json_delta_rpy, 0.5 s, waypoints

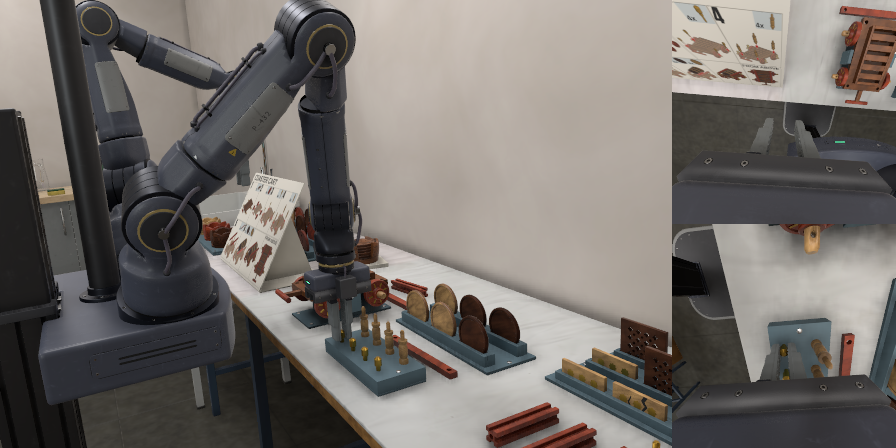R 346 -185 45, 0 0 -100, 100 0 0, 11. L 319 262 293, 0 0 -100, -1 -100 0, 30. Base. Camera -44 -1048 440, 41 89 -20, 90 -43 -8

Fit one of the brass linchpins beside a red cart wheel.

{"right": {"position": {"x": 0.6, "y": 1.1, "z": 37.0}, "rotation": {"roll": 0.0, "pitch": -0.1, "yaw": 0.0}, "grip": 0.00}, "left": {"position": {"x": 0.0, "y": -0.1, "z": 0.0}, "rotation": {"roll": 0.1, "pitch": 0.0, "yaw": 0.0}}, "base": {"forward": -0.2, "left": 0.0, "turn_left": 0.0}}
